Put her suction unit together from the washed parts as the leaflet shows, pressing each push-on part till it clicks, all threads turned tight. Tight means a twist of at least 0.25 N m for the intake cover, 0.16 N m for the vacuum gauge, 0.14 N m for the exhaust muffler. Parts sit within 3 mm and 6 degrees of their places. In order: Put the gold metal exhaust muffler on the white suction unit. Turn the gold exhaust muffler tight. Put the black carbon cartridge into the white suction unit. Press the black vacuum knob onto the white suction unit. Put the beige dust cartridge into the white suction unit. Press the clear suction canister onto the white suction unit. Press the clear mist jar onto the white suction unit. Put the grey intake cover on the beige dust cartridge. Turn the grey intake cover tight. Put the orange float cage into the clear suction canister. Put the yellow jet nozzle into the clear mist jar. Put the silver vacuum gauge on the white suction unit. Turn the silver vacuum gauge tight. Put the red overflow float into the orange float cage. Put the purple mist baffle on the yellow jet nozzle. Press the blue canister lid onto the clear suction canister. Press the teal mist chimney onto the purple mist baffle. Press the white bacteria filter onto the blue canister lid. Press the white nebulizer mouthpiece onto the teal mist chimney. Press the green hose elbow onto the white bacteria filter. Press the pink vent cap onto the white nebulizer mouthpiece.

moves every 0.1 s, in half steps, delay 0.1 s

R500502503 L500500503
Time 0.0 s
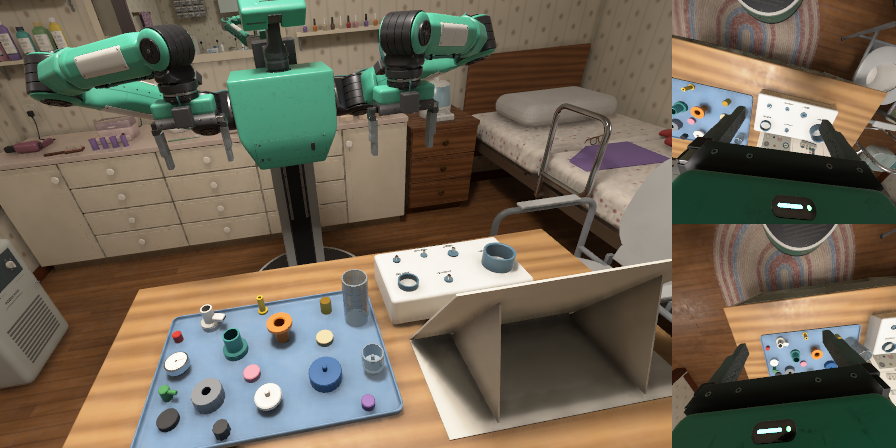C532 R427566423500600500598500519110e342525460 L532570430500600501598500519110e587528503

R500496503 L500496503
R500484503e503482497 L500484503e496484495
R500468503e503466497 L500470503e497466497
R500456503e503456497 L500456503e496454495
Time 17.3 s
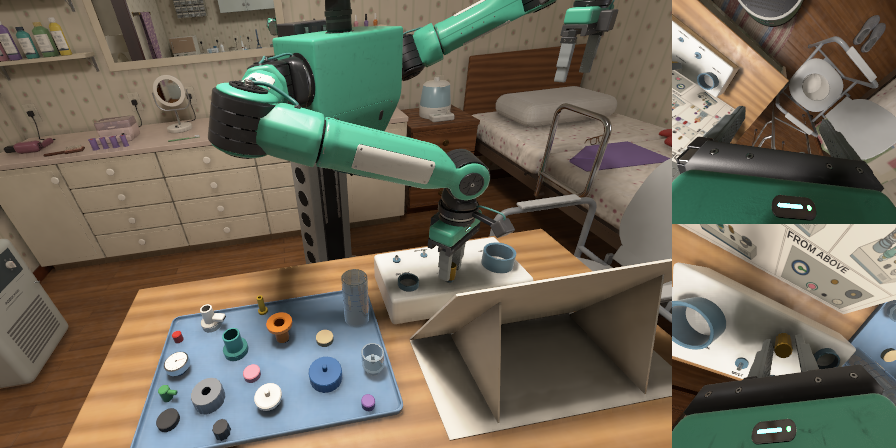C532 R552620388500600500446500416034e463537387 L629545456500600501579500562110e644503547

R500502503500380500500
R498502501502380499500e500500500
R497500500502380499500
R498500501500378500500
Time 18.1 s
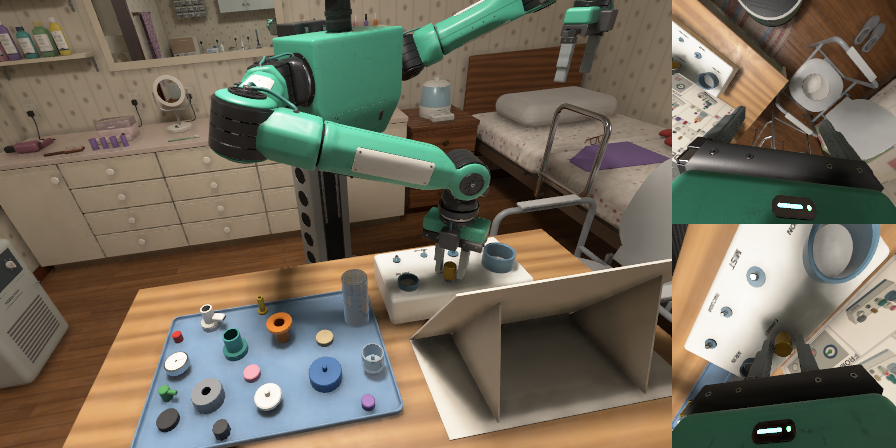C532 R552620388500600500594500465034e462538387 L629545456500600501579500562110e645503547

R498502501500380500500e503498500
R498502501500380500500
R500500503500380500500
R498500501500380500500
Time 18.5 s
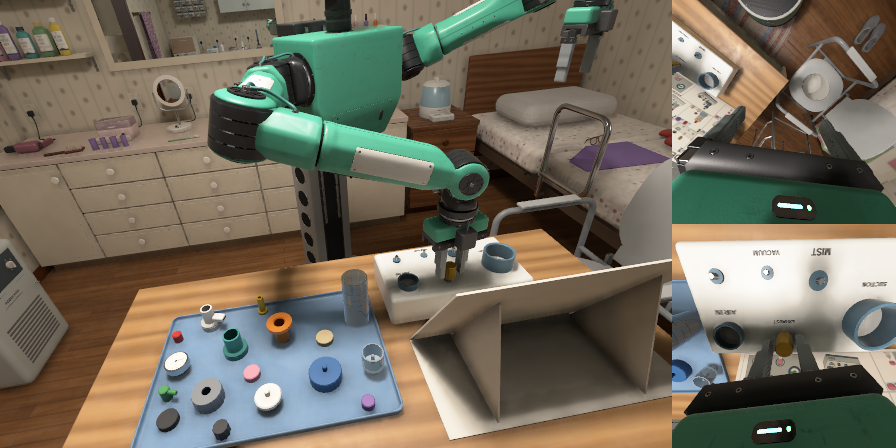C532 R552620388500600500586500551034e462539387 L629545456500600501579500562110e645503547

R498502501500388500482
R498502501500430500500
R498502501500474500500
hold
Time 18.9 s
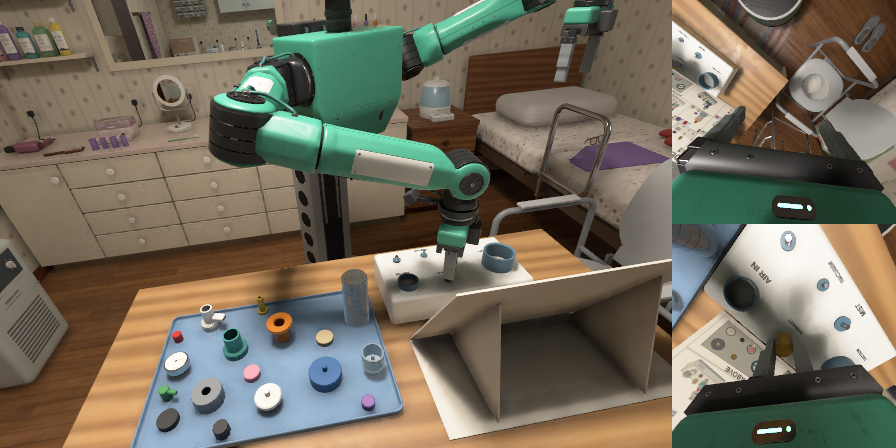C532 R552620388500600500539500592023e462540387 L629545456500600501579500562110e645503547

R498502501500508500500e506492501
R498502501500550500491e506492501
R498502501500592500500
R498502501500612500500
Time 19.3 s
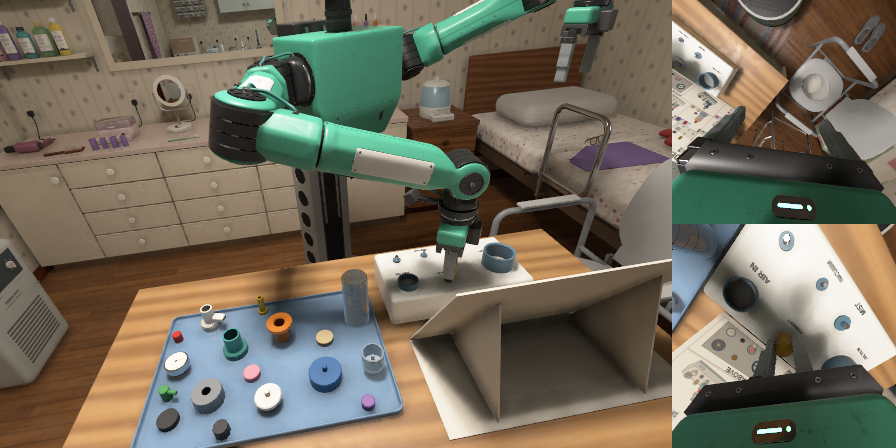C532 R552620388500600500559500581023e462539387 L629545456500600501579500562110e645503547

R498502501500616500500e503496500
R498502501500616500500
R498502501500618500500
R498502501500618500500e506494501
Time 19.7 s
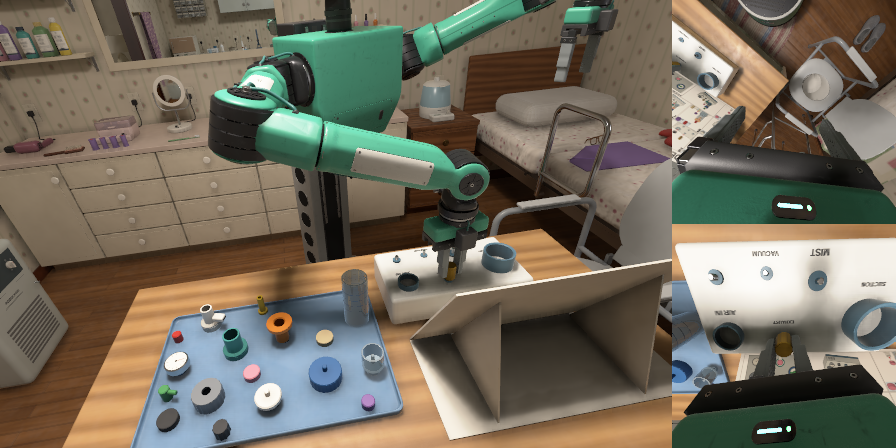C532 R552620388500600500600500508023e462539387 L629545456500600501579500562110e645503547

R498502501500616500500
R498502501500616500500
R498502501500616500500
R498502501501616502500e508494501
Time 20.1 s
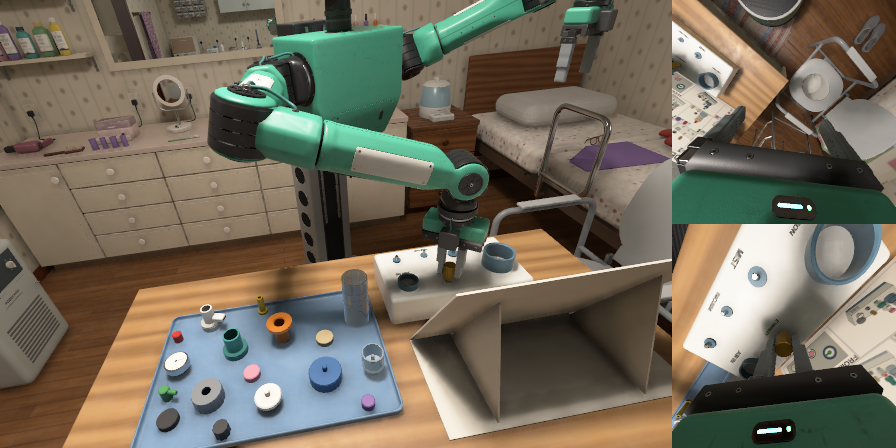C532 R552620388501600500571500430023e462538387 L629545456500600501579500562110e645503547

R498502501501618502500
R498502501500616500500
R500500500500616500500
R500500500501616502500e508492501
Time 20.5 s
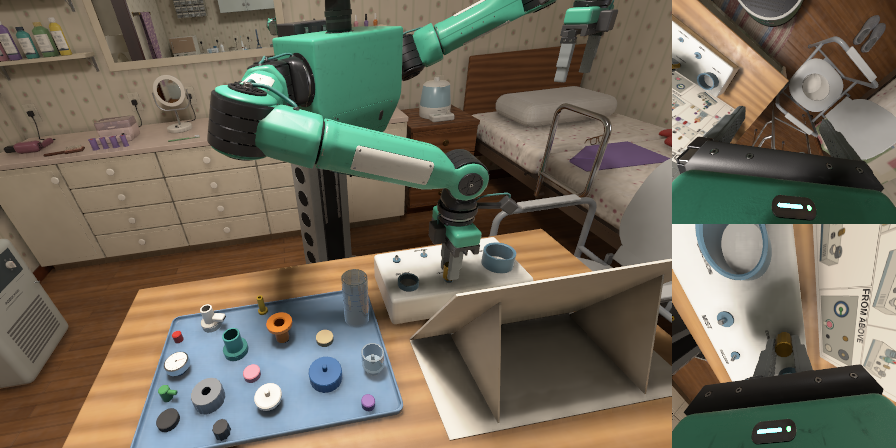C532 R552621388501600500493500400023e463538387 L629545456500600501579500562110e645503547

R500500500501618502500
R500500500500616500500
R500500500500616500500
R500500500500618500500e508494501
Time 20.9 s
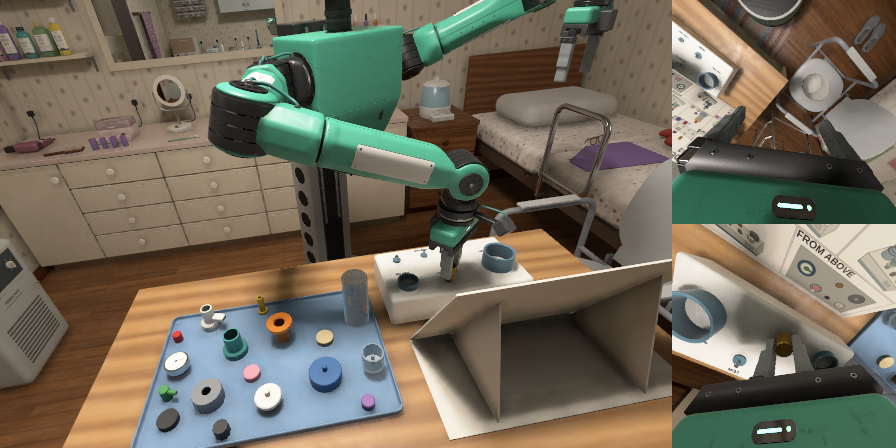C532 R552621388500600500420500440023e463537387 L629545456500600501579500562110e645503547

R500500500500618500500
R500500500500616500500
R499500498500616500500e508494501
R497500500501616502500
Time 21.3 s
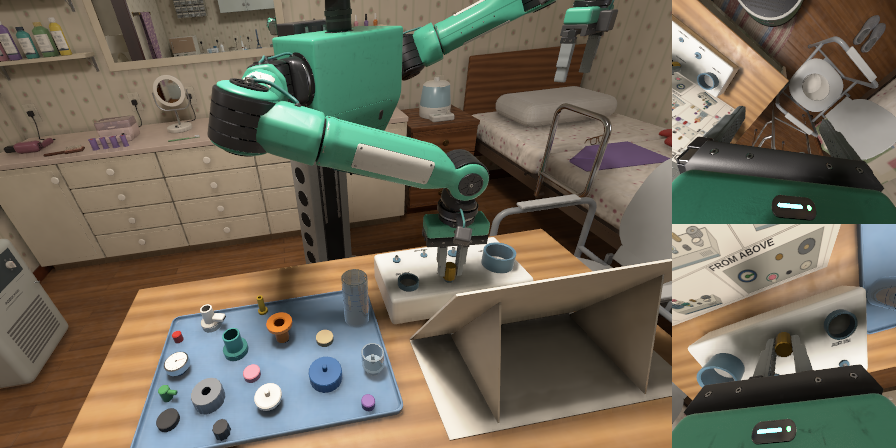C532 R552621388501600500403501523023e463535387 L629545456500600501579500562110e645503547

R497500500501610502500
R497500500501586502500
R497500500500558500510e508494501
R498500501500530500500
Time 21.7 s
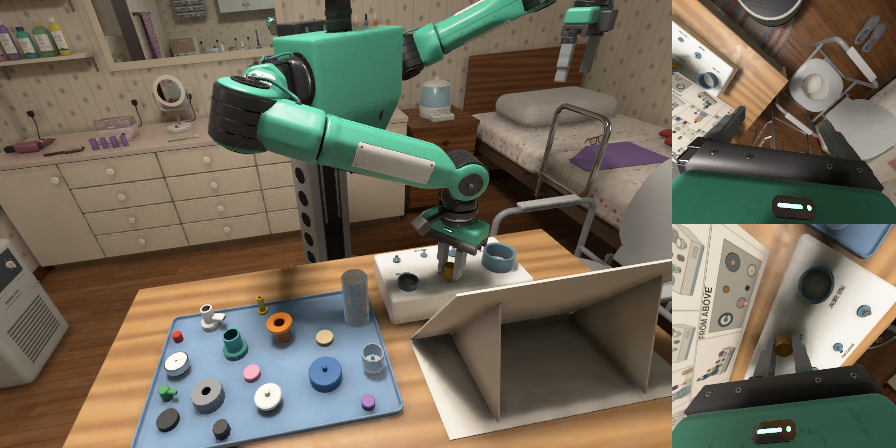C532 R552621388500600500441500581023e464534388 L629545456500600501579500562110e645503547

hold
R498502501
R498502501501490502500
R498502501500450500500
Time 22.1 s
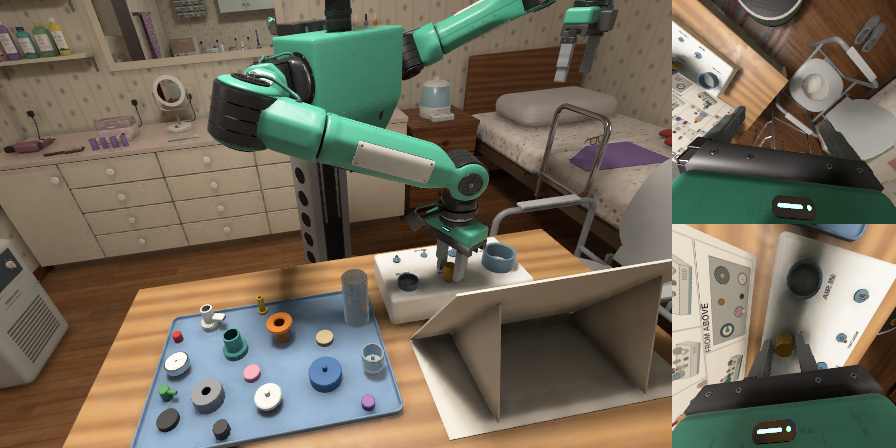C532 R552621388500600500447500585033e464534388 L629545456500600501579500562110e645503547

R498500501500406500500
R498500501500384500500
R498500501500380500500e503502500
R498502501499380498500
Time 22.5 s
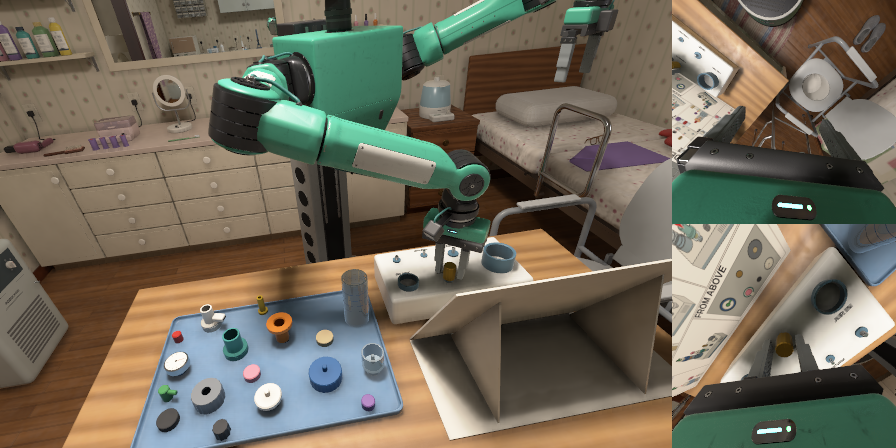C532 R552621388500600500405500533033e464536387 L629545456500600501579500562110e645503547

R498500501499380498500
R498500501500380500500e503500500
R498500501500380500500
R500500503502380499500
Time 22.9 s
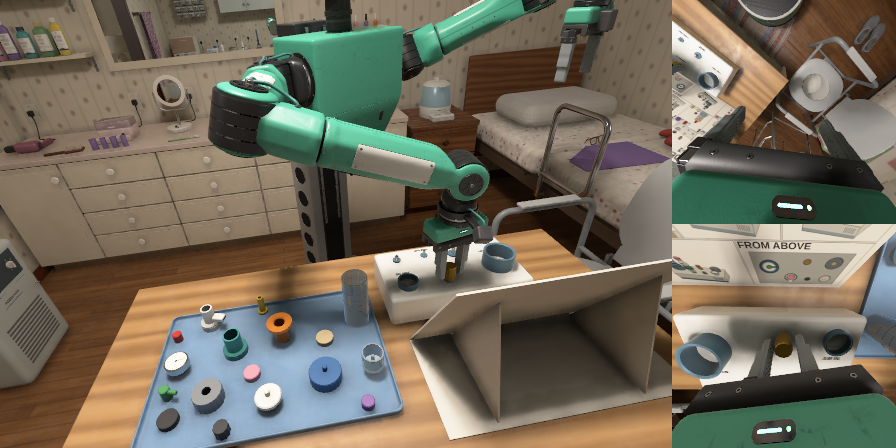C532 R552621388500600500415500447033e463536387 L629545456500600501579500562110e645503547

R498502501502380499500
R498502501499380498500e500504500
R498502501499380498500
R500500503500380500500
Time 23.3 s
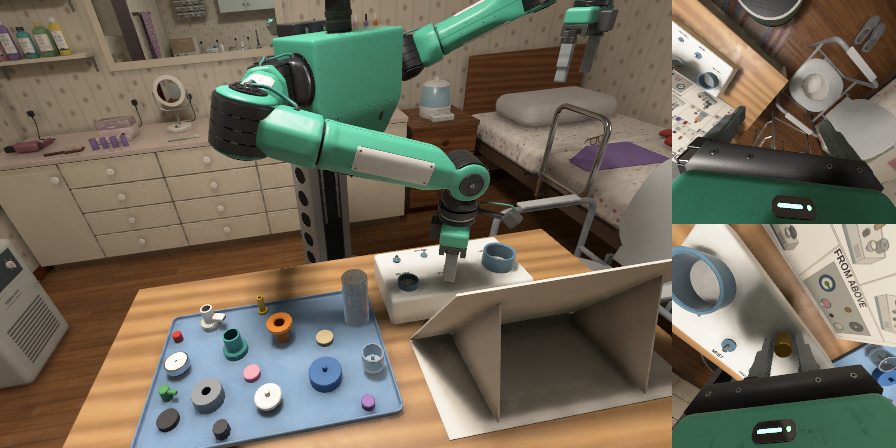C532 R552621388500600500487500401033e463538387 L629545456500600501579500562110e644504547

R498500501500380500500e507502499
R498502501500380500500
R498502501500380500500
R497504503500378500500
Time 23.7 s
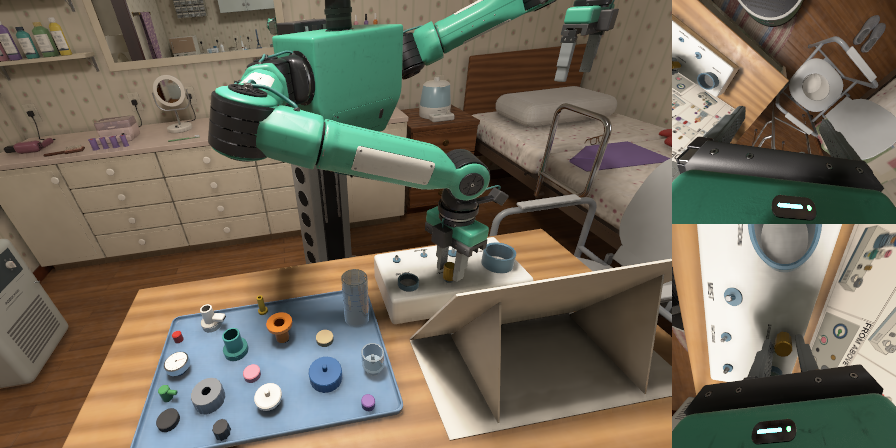C532 R552621388500600500569500427033e463538387 L629545456500600501579500562110e645503547

R498500501502378499500e506500501
R498500501502380499500
R500500503500380500500
R498500501500380500500
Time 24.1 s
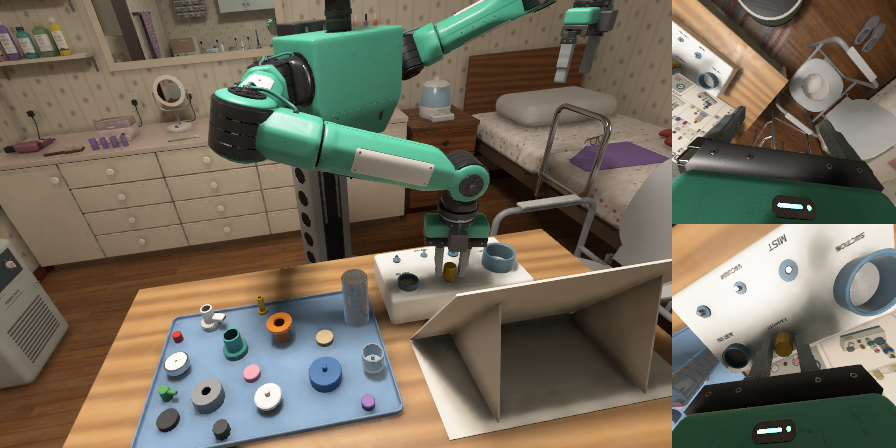C532 R552621388500600500600500509033e462539387 L629545456500600501579500562110e645503547

R498502501500380500500
R498500501500382500500e503498500
R500500503500388500500
R501500502500430500500
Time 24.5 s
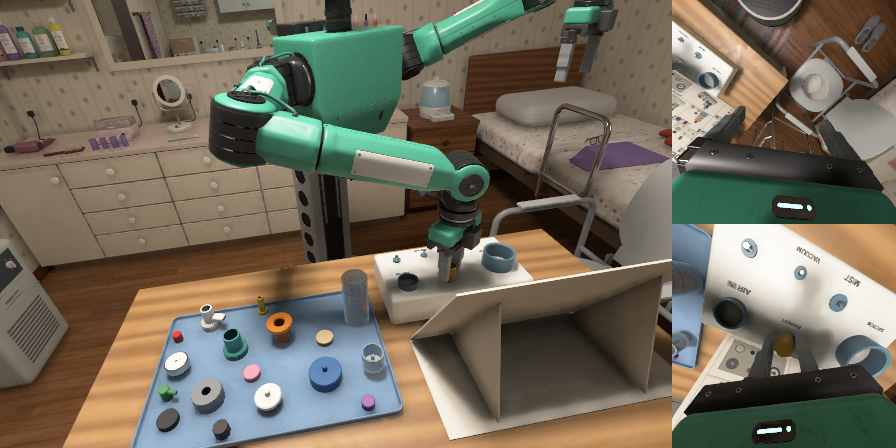C532 R552621388500600500557500582033e462539387 L629545456500600501579500562110e645503547

R498502501500474500500
hold
hold
R498500501500500500482
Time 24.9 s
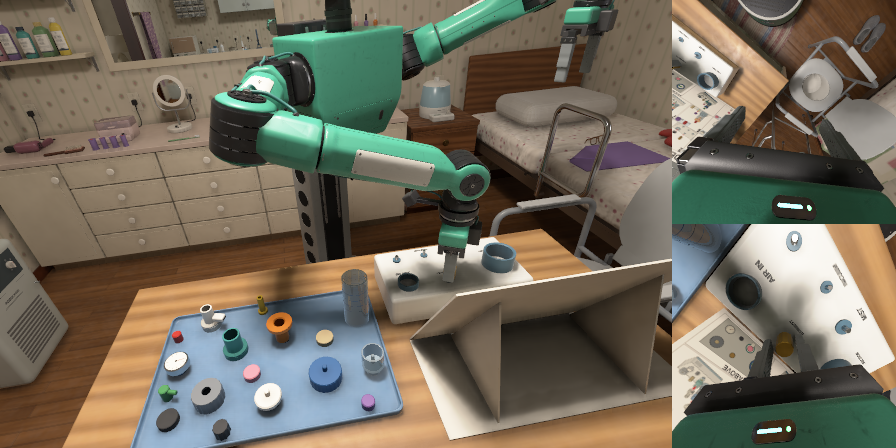C532 R552621388500600500538500593033e462540387 L629545456500600501579500562110e645503547

hold
hold
hold
R498502501499510498500
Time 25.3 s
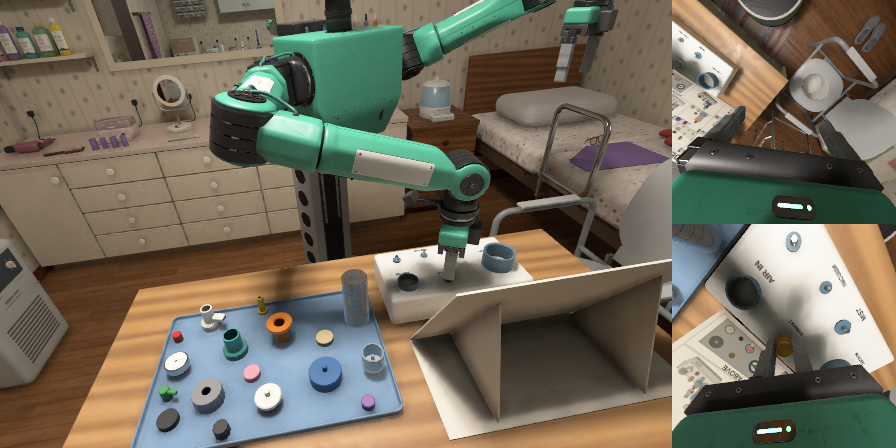C532 R552621388500600500538500593023e462540387 L629545456500600501579500562110e645503547

R498502501499550498492
R498502501500590500500e506494501
R498502501500610500500
R498502501500616500500
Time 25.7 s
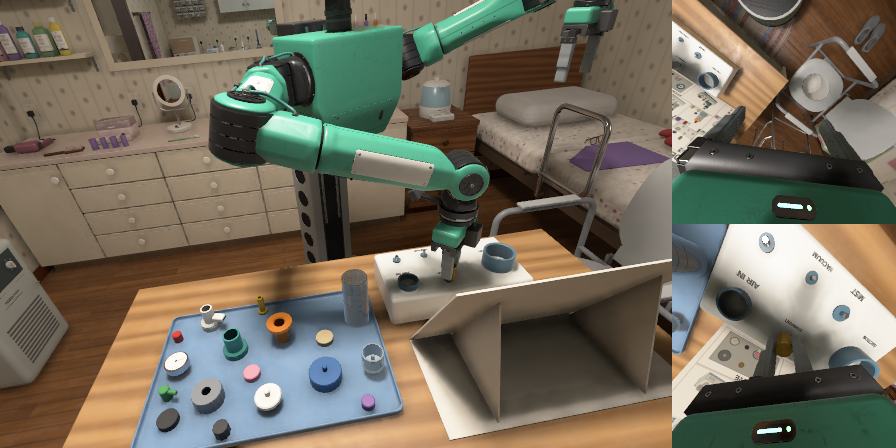C532 R552621388500600500575500567023e462539387 L629545456500600501579500562110e645503547

R498502501500616500500
R498502501500616500500e506494501
R498502501500616500500
R498502501498618501500
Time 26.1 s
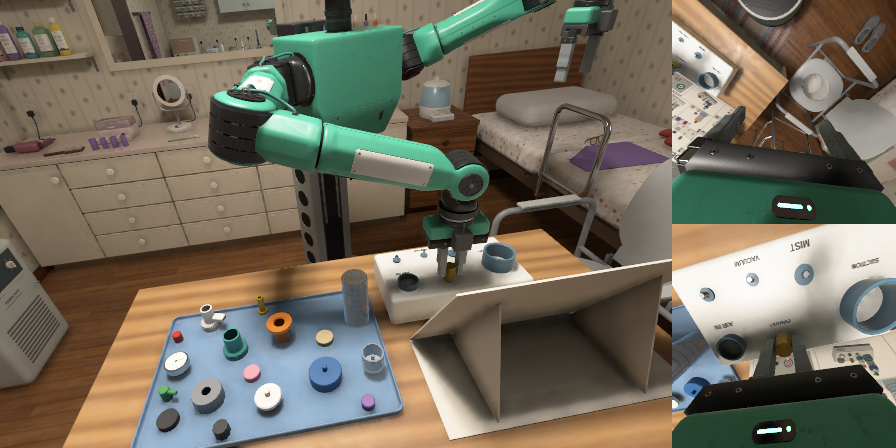C532 R552621388501600500599500487023e462539387 L629545456500600501579500562110e645503547

R498502501500618500500
R498502501501616502500e506494501
R498500501501616502500
R498500501500618500500
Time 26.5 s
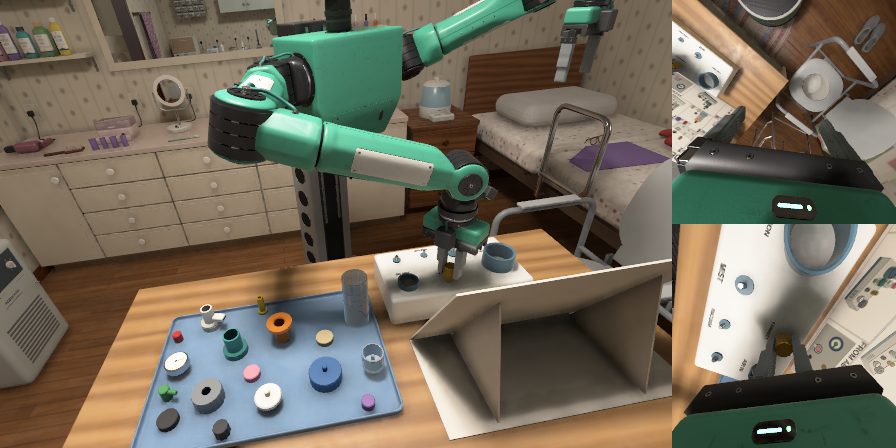C532 R552621388500600500555500416023e463538387 L629545456500600501579500562110e645503547

R498500501501618502500e508494501
R498500501501616502500
R498500501500616500500
R498500501500616500500
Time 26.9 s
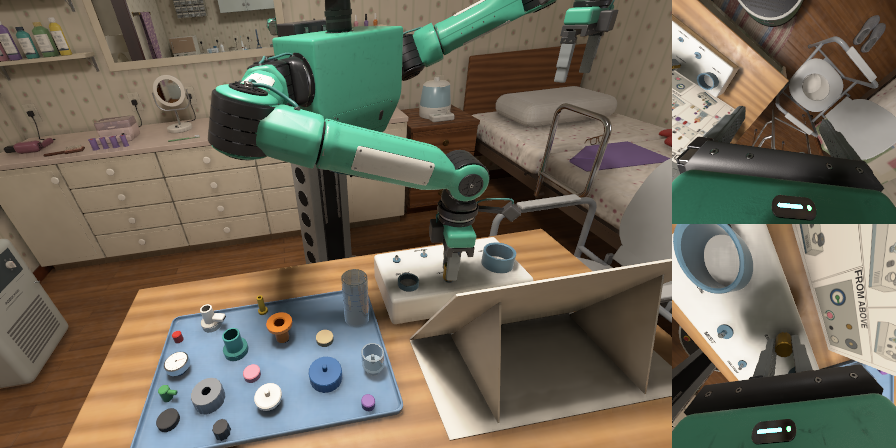C532 R552621388500600500471500404023e463537387 L629545456500600501579500562110e645503547

R498500501501616502500e508494501
R498500501501618502500
R498500501501618502500
R498500501501616502500
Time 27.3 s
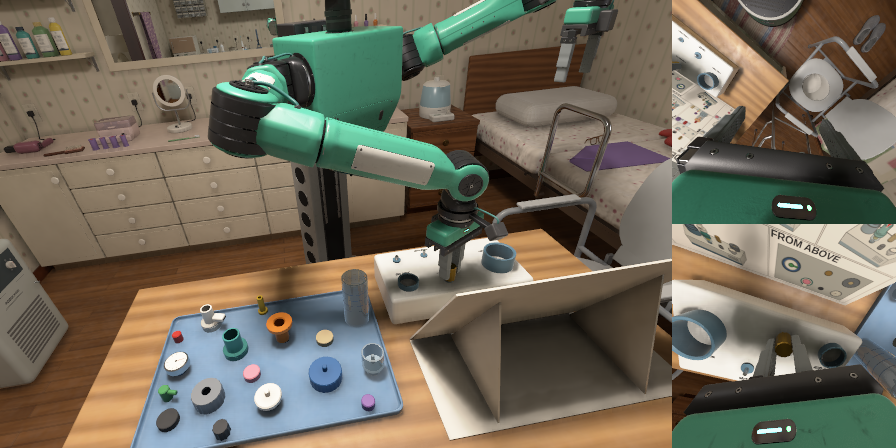C532 R552621388500600500409500460023e463536387 L629545456500600501579500562110e644503547

R498500501501616502500e508492501
R498500501500618500500
R498500501500616500500
R498500501501612502500e508494501
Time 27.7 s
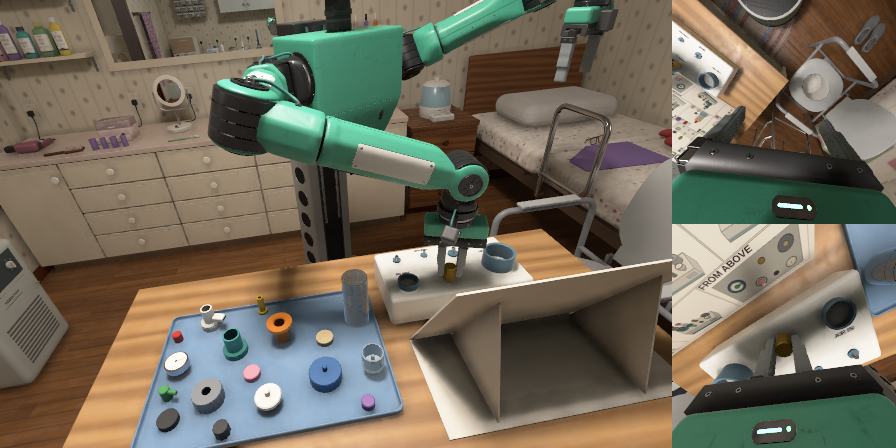C532 R552621388501600500410501543023e463535387 L629545456500600501579500562110e645503547

R498500501501588502500
R498500501500556500510
R498500501500528500500
hold
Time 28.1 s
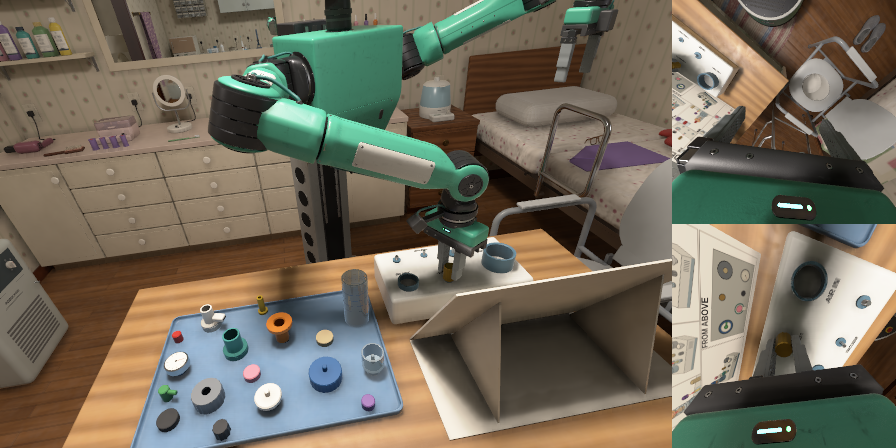C532 R552621388501600500447501585032e464534388 L629545456500600501579500562110e645503547

hold
R498502501501492502500
R498502501500454500500
R498502501500412500500
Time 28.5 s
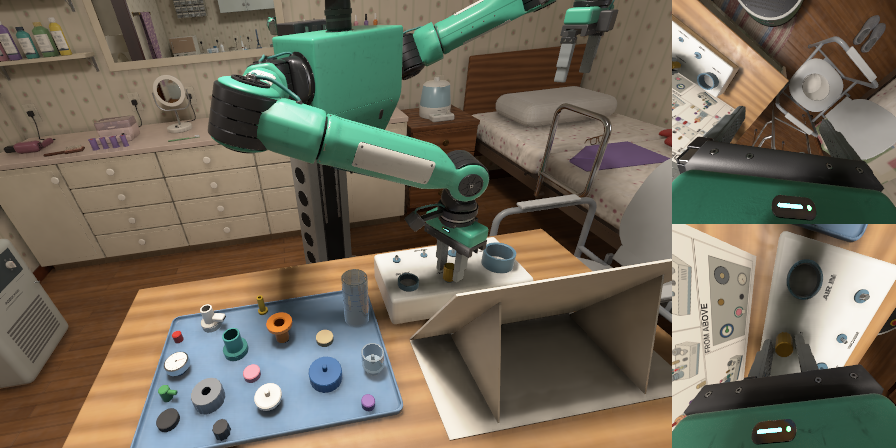C532 R552621388500600500443500582033e464535387 L629545456500600501579500562110e645503547

R498500501500392500500e503502500
R498500501500390500500
R498500501499388498500
R498502501499388498500
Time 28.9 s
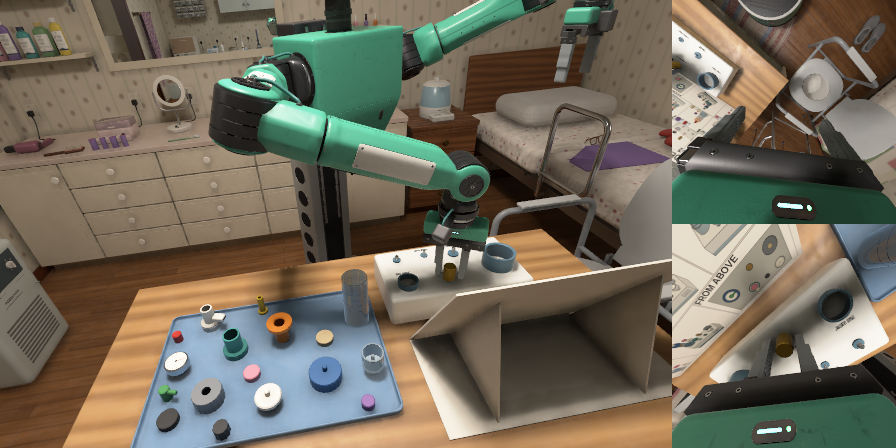C532 R552621388500600500402500518033e463536387 L629545456500600501579500562110e645503547

R498502501500388500500e503500500
R498500501500388500500
R500500503500390500500
R500502503500390500500
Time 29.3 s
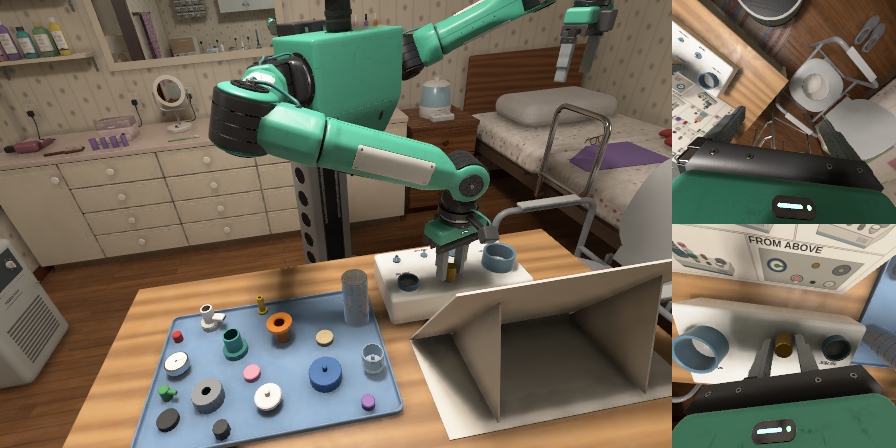C532 R552621388500600500420500440033e463537387 L629545456500600501579500562110e645503547

R498502501502388499500e503500500
R497500500502388499500
R498500501500390500500
R500502503499390498500
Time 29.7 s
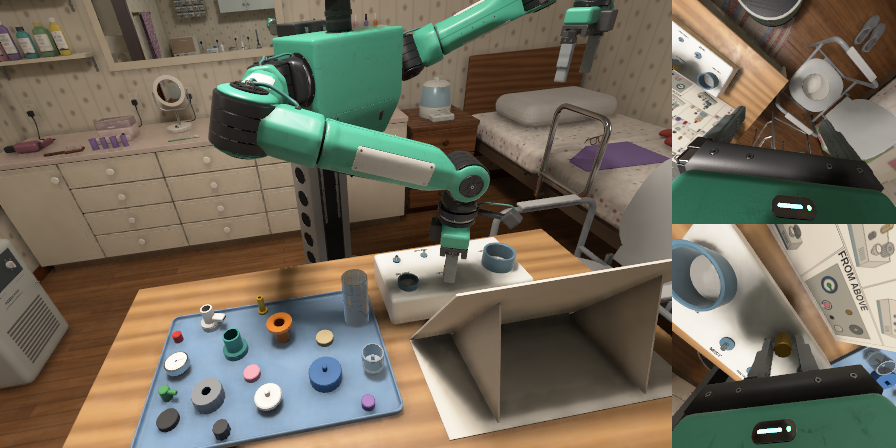C532 R552621388500600500490500400033e463537387 L629545456500600501579500562110e645503547

R500502503500390500500
R498500501500388500500e500500500
R498500501502388499500
R498500501502388499500
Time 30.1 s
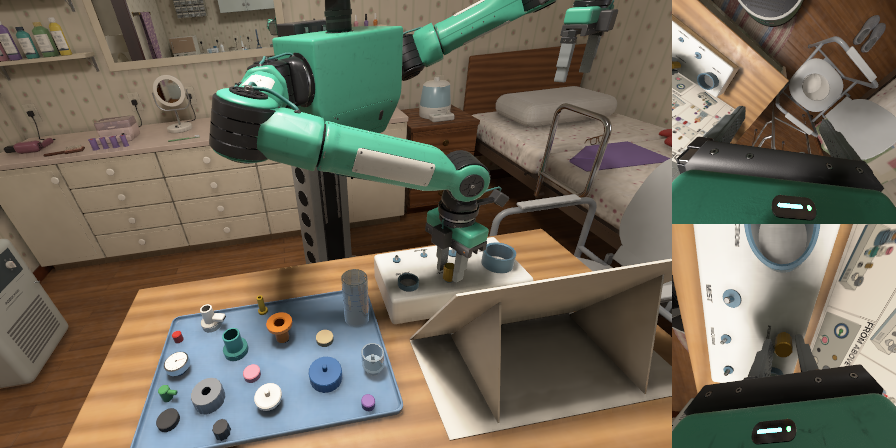C532 R552621388500600500566500425033e463538387 L629545456500600501579500562110e645503547

R498502501500388500500
R498502501499388498500e503498500
R498502501500388500500
R498500501500390500500
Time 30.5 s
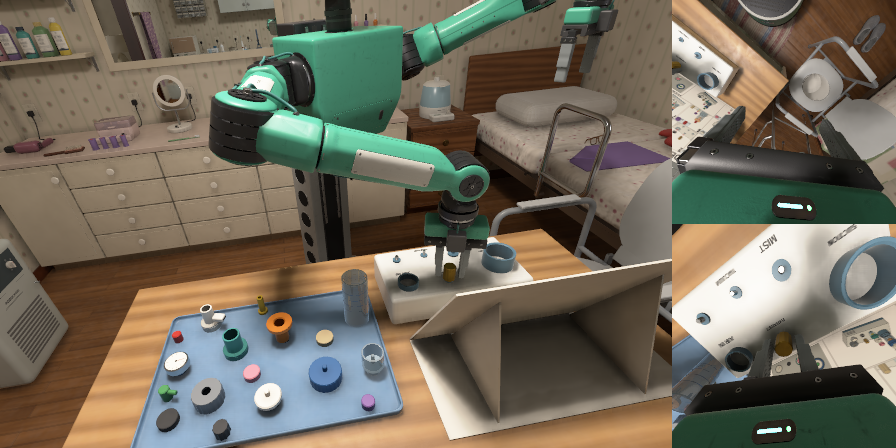C532 R552621388500600500600500498033e462539387 L629545456500600501579500562110e645503547

R500500503500388500500
R498500501500396500482
R498500501500434500500
Re506494501
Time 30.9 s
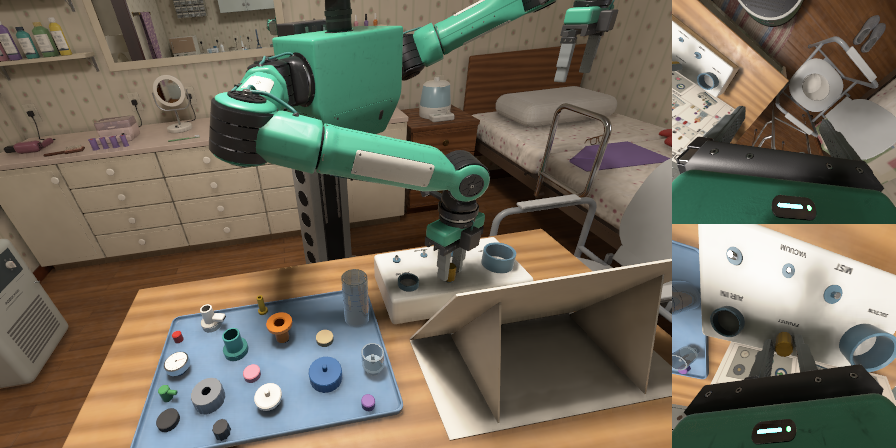C532 R552621388500600500573500568024e462540387 L629545456500600501579500562110e645503547

hold
R498502501500508500500
R498502501500548500500
R498502501500592500500
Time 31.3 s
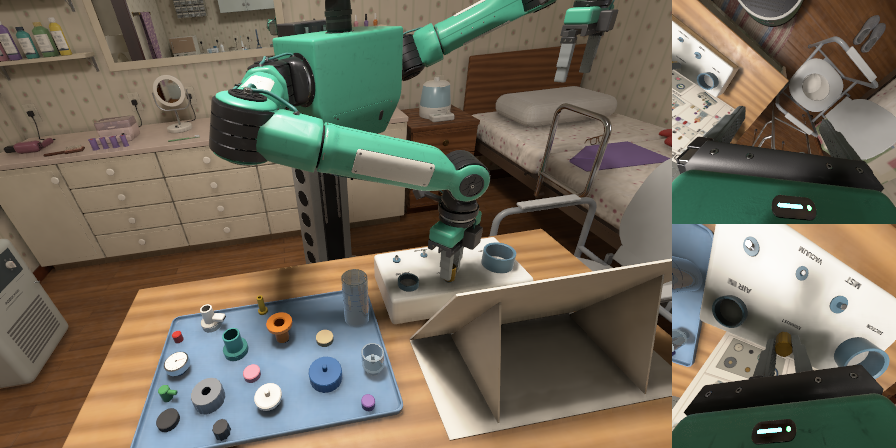C532 R552621388500600500575500567023e463539387 L629545456500600501579500562110e645503547

R498502501500614500500e503496500
R498502501500618500500
R498502501500616500500
R498502501500616500500e506494501
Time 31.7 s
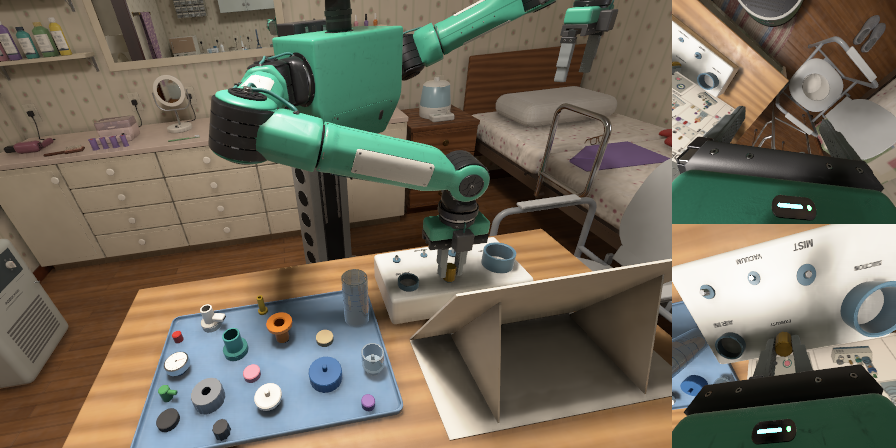C532 R552621388500600500600500490023e462539387 L629545456500600501579500562110e645503547

R498502501500616500500
R498502501498618501500
R498502501500618500500
R498502501500618500500e506494501
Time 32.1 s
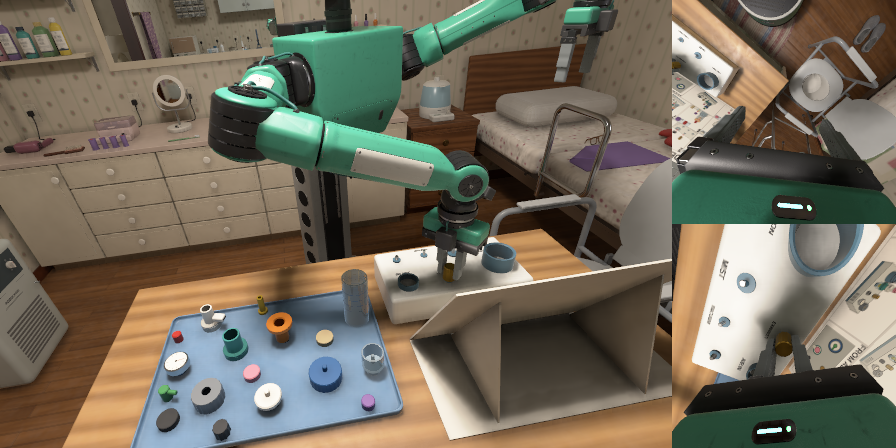C532 R552621388500600500557500418023e462538387 L629545456500600501579500562110e645503547

R498502501501616502500
R500502500501618502500
R500502500501618502500
R500500500500618500500e508494501
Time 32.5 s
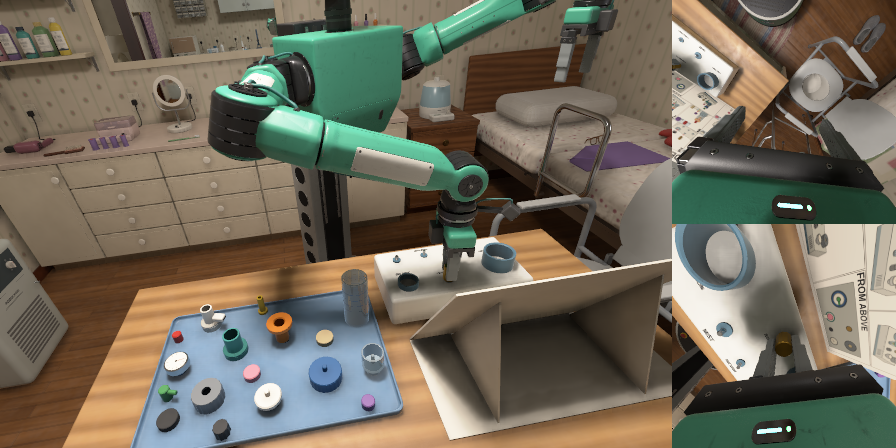C532 R552621388500600500474500403023e463538387 L629545456500600501579500562110e645503547

R500500500500616500500
R500500500500616500500
R500500500500618500500e508494501
R500500500501616502500
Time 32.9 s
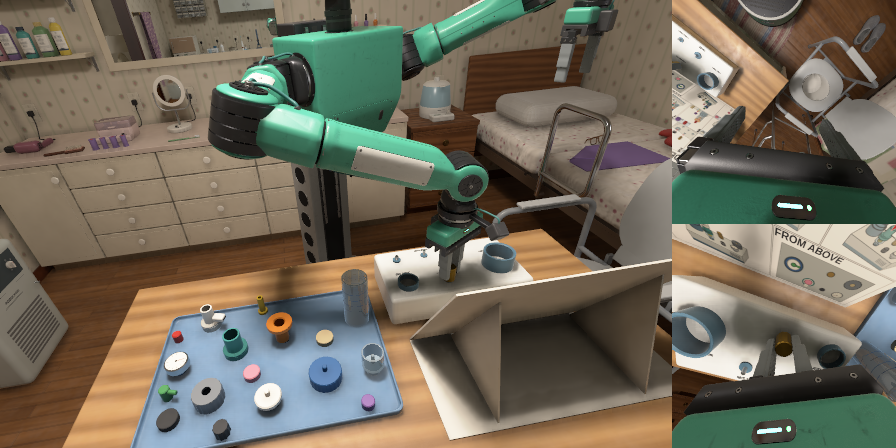C532 R552621388500600500410500457023e463536387 L629545456500600501579500562110e645503547

R499500498501604502500
R499500498500588500500
R499500498498572501500
R497500500500558500500e508492501
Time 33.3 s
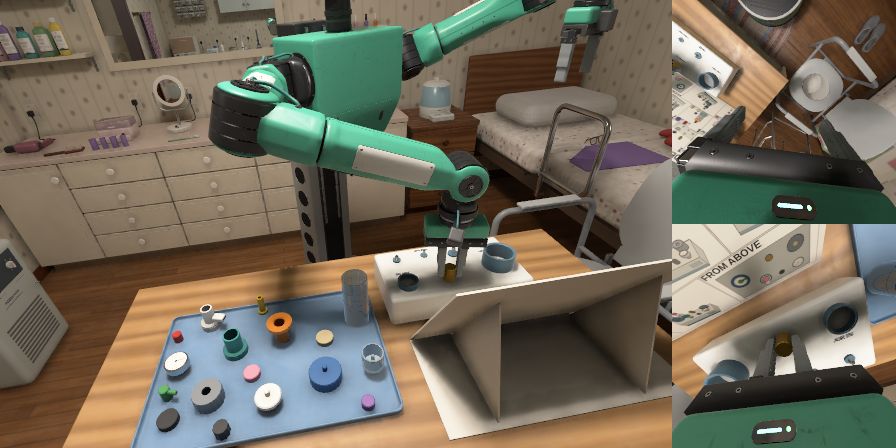C532 R552621388500600500404500526023e464536387 L629545456500600501579500562110e645503547

R498500501500534500500
R498500501
hold
hold
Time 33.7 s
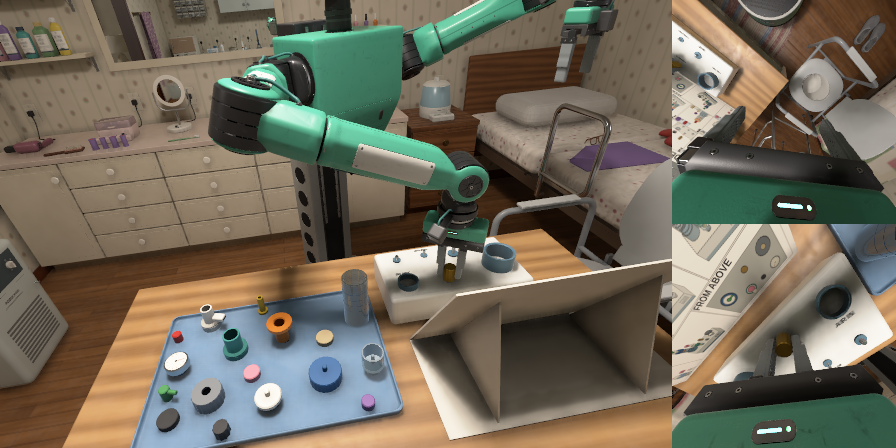C532 R552621388500600500410500545023e464535387 L629545456500600501579500562110e645503547

R498500501500502500512
hold
hold
hold
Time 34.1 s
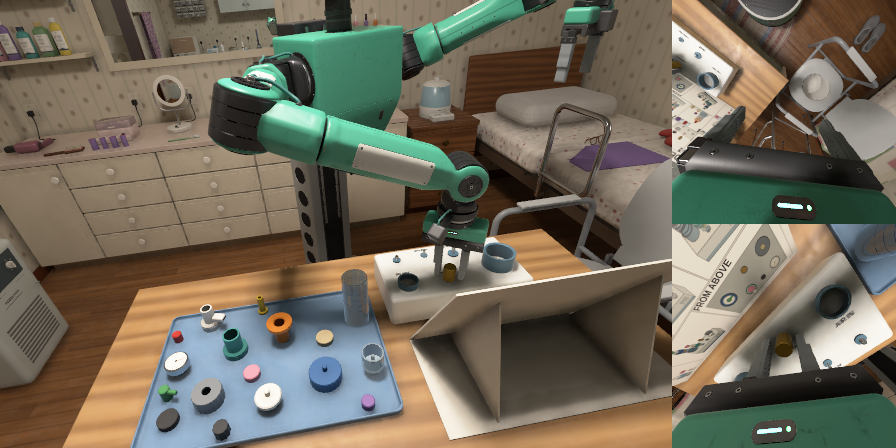C532 R552621388500600500411500545035e464535387 L629545456500600501579500562110e645503547

R498498501
R498492501
R496476501
R490456498
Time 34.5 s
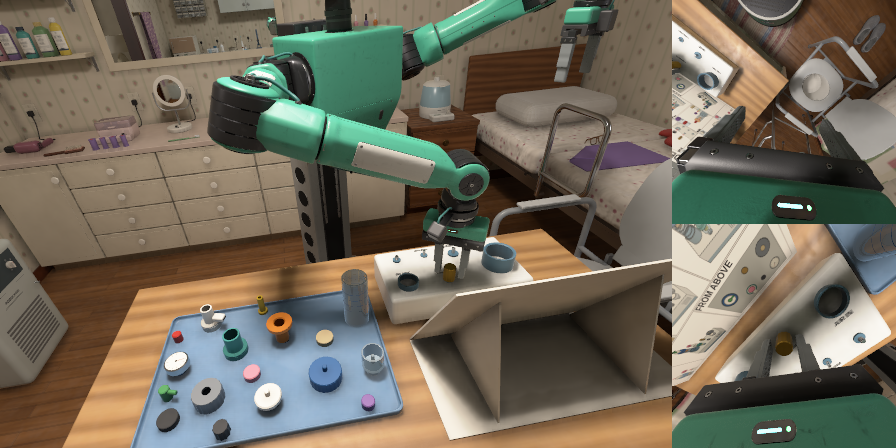C532 R552619388500600500411500545035e463534388 L629545456500600501579500562110e645503547

R467446488
R433450474500502500500
R403464460500502500503
R387478452
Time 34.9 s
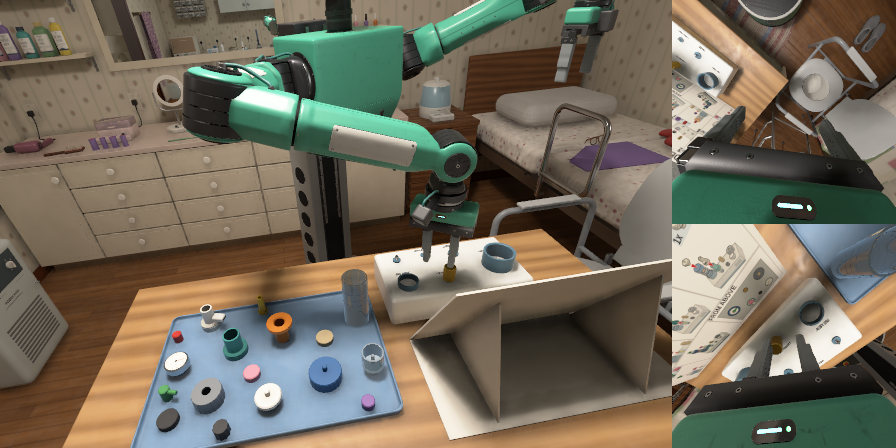C532 R539608383501600500411501546038e448530388 L629545456500600501579500562110e645503547

R380490450500500500504e393500517
R379498449e400504522
R379506452500502503504e403508527
R377510450e409514530
